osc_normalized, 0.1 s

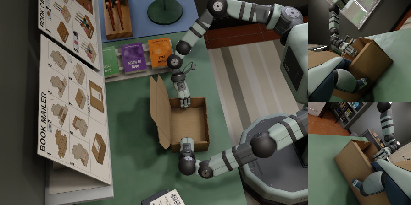R 539 -109 27, 0 17 -99, -4 98 17, 2, tips 15 35 102, 16 51 105, 4 49 104, -9 47 101. L 584 118 35, -6 -30 -95, 20 93 -31, 4, tips 14 -33 103, 20 -49 104, 3 -50 104, -10 -52 101. Base. Camera 802 930 1653, -6 -55 -83, -97 21 -7

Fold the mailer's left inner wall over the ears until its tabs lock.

[0.000, 0.000, 0.000, 0.000, 0.000, 0.000, 1.00, 0.000, 0.000, 0.000, 0.000, 0.000, 0.000, 0.000, 0.000, 0.000, 0.000, 0.000, 0.000, 0.000, -0.001, 0.005, -0.010, 0.003, 0.002, 1.00, 0.000, 0.000, 0.000, 0.000, 0.000, 0.000, 0.000, 0.000, 0.000, 0.000, 0.009, 0.000, 0.000, 0.000, 0.000]
